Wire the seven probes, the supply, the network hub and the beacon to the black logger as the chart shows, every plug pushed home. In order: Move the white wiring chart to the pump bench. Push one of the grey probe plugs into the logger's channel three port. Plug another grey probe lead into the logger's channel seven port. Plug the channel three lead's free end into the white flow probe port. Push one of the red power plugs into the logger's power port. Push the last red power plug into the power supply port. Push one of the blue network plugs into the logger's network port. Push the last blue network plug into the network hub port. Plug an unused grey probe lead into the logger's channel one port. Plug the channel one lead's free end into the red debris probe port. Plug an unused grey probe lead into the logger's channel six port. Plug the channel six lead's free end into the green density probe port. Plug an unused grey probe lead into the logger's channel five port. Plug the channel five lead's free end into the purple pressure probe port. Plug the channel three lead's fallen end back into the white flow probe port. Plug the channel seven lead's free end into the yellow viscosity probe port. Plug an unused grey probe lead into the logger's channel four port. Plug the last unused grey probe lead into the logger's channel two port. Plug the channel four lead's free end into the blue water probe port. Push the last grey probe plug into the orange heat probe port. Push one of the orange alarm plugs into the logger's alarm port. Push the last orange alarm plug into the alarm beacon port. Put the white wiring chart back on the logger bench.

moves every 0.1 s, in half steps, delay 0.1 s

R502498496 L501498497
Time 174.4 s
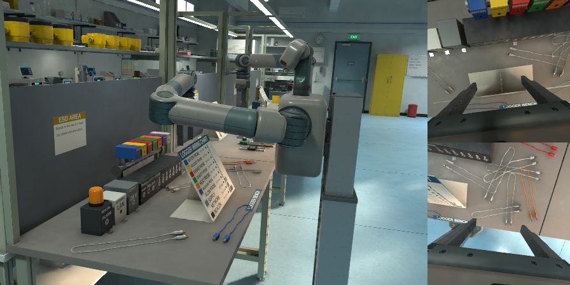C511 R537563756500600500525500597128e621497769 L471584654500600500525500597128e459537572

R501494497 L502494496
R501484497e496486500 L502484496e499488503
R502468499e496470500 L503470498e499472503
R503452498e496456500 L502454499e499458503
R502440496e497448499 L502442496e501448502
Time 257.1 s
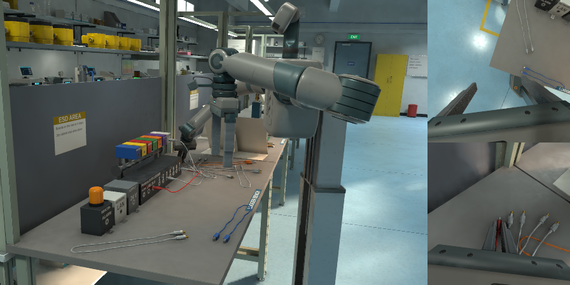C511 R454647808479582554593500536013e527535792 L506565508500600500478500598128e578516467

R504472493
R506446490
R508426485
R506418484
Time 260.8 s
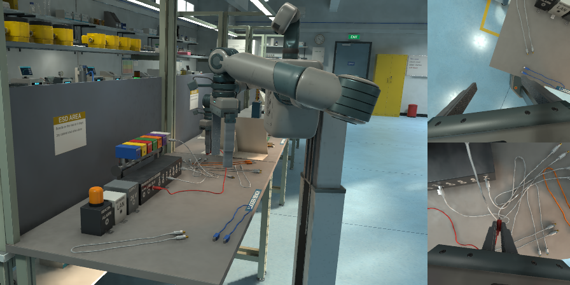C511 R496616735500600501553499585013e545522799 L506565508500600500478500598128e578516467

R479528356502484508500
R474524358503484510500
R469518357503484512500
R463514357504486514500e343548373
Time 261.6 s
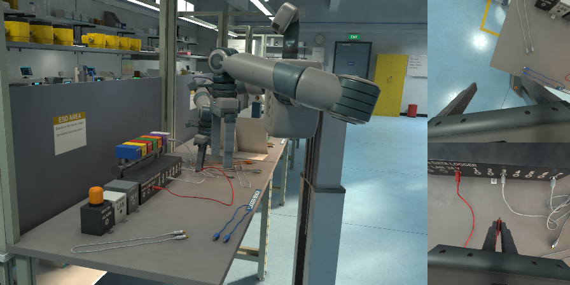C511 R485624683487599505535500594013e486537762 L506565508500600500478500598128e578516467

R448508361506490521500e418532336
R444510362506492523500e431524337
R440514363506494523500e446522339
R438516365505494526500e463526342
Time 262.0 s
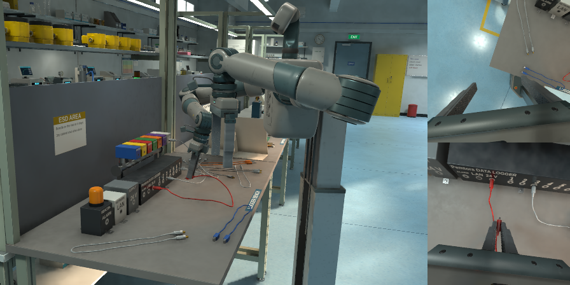C511 R475626658475596508529499596013e470543732 L506565508500600500478500598128e578516467

R437518368505496526500e476526345
R436520370505498528500e486522348
R434522371505498528500e496522350
R430522374506498529500e506522355
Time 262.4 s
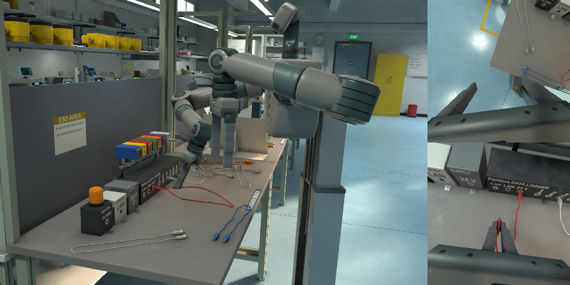C511 R463629633461591512528499596013e465548704 L506565508500600500478500598128e578516467

R430522395505498526500e511518381
R427522422503498520500e512512414
R424524463501500512500e507506457
R423524492500500508500e503504489
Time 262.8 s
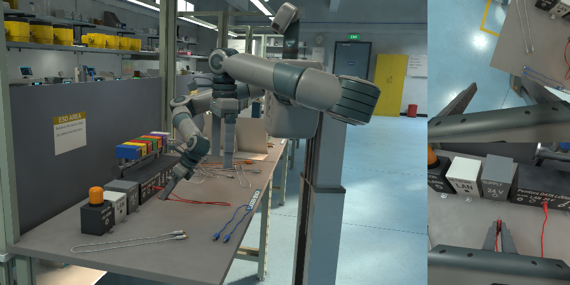C511 R450634613447584515527499596013e466551681 L506565508500600500478500598128e578516467

R430522511e500502506
R442518516e499502513
R464510514e498498509
R486504508e499498504
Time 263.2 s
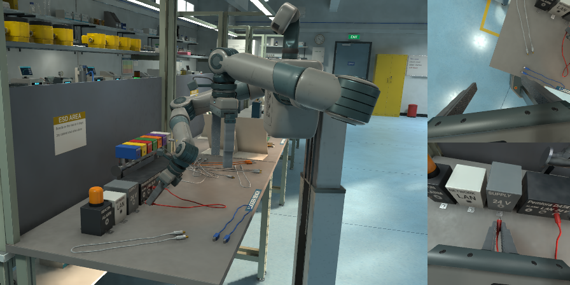C511 R438638612445582516527500596013e467551680 L506565508500600500478500598128e578516467

hold
hold
hold
hold
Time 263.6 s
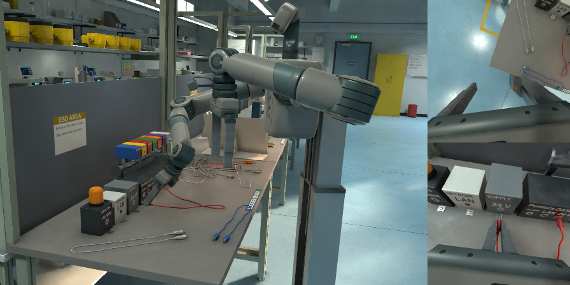C511 R436639613444582515527500596013e466551681 L506565508500600500478500598128e578516467

hold
hold
R501498504
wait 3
R491498505
R477498508
R470496510
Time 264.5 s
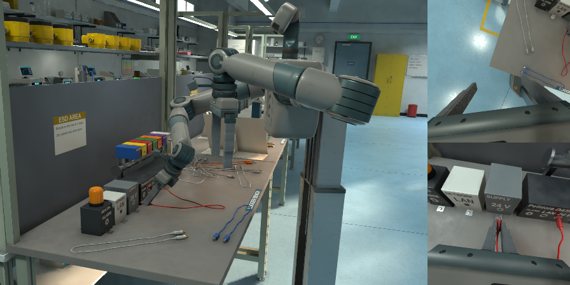C511 R435639613444582516527500596013e466551681 L506565508500600500478500598128e578516467

R470496510
R474498509
R479498508
R481498507
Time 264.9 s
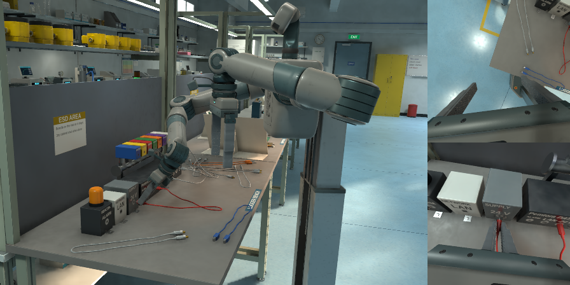C511 R429639614445582516527500596013e466551682 L506565508500600500478500598128e578516467

R481496507
R476494511
R476494511
R478494510
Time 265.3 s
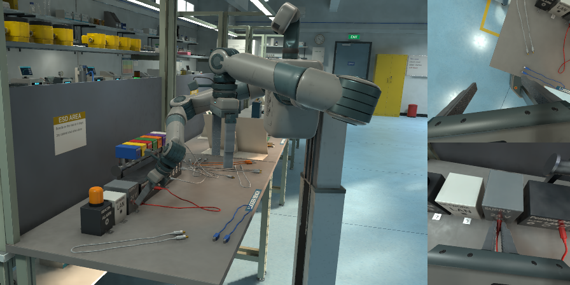C511 R427639615446583515527500596013e466551683 L506565508500600500478500598128e578516467

hold
hold
R491494506
R495494505502500506515
R497494505
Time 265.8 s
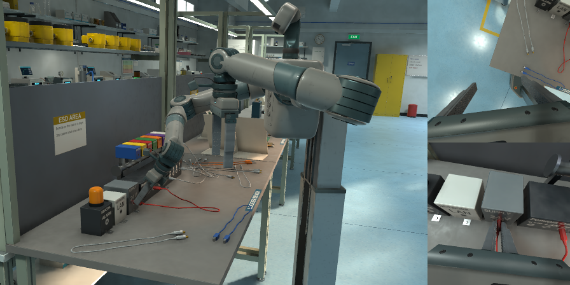C511 R426639615446583515527500596013e466550684 L506565508500600500478500598128e578516467

hold
hold
hold
hold
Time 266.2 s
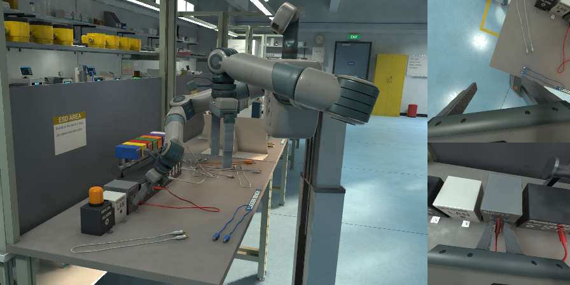C511 R425639616445582515527500596028e466550684 L505565508500600500478500598128e578516467

hold
hold
hold
R501494502e499488496 L503492503
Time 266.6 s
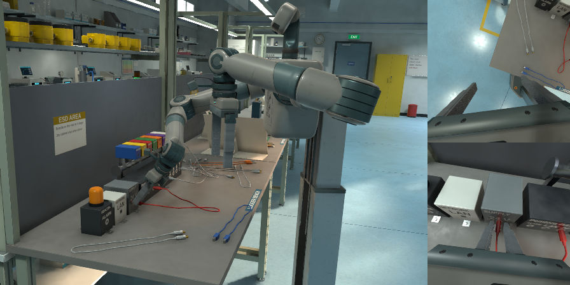C511 R426639615444582515527500596028e466550683 L506565508500600500478500598128e578516467

R502480501e498478494 L503480503e498482501
R502462501e499464496 L502462501e498468499
R503450503e499456498 L502450501e496458499
R501448504e501454498 L503448503e496452499
